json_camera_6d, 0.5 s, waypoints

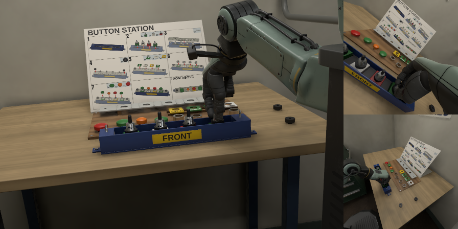R 112 -5 924, 7 94 32, -14 -31 94, 11, tips 20 40 149, 31 70 150, 8 72 150, -13 52 67. Base. Camera 331, -7 -95 -29
{"arm": {"position": [0.112, -0.005, 0.924], "rotation": [-0.987, 0.109, -0.115, -0.144, -0.312, 0.939], "gripper": 0.011, "thumb": [0.020, 0.040, 0.149], "index": [0.031, 0.070, 0.150], "middle": [0.008, 0.072, 0.150], "ring": [-0.013, 0.052, 0.067]}, "base": [0.000, 0.000, 0.000]}

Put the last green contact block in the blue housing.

{"arm": {"position": [0.113, -0.006, 0.923], "rotation": [-0.987, 0.109, -0.114, -0.143, -0.310, 0.940], "gripper": 0.016, "thumb": [0.020, 0.038, 0.149], "index": [0.031, 0.071, 0.150], "middle": [0.008, 0.073, 0.151], "ring": [-0.013, 0.052, 0.067]}, "base": [0.000, 0.000, 0.000]}
